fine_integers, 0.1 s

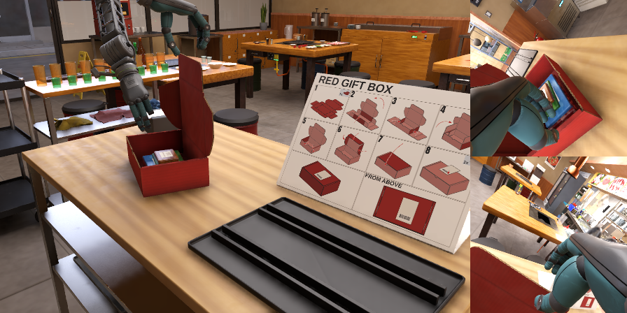R 152 -211 1154, 19 -8 -98, 92 -34 20, 45, tips 15 17 124, 21 77 125, 4 77 125, -13 78 122. L 107 -33 929, 27 -7 -96, 34 94 3, 19, tips 16 -31 124, 24 -65 125, 6 -66 125, -10 -40 65. Base. Camera -430 -1031 1262, 62 69 -37, 74 -67 -1
15177,-21052,115376,24299,16952,1600,4491,1506,1667,12435,2087,7655,12530,422,7661,12536,-1275,7760,12166,10697,-3310,92927,5066,28181,-311,1937,1569,-3118,12374,2366,-6540,12524,615,-6569,12472,-1017,-4039,6538,0,0,0

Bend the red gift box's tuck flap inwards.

15251,-21118,114876,24301,16954,1601,3123,1506,2767,12435,2087,6655,12530,422,6661,12537,-1275,6660,12166,10695,-3310,92627,5055,28190,-311,3401,1469,-2018,12374,2366,-7340,12524,615,-7369,12472,-1018,-4054,6628,-3,-2,-4
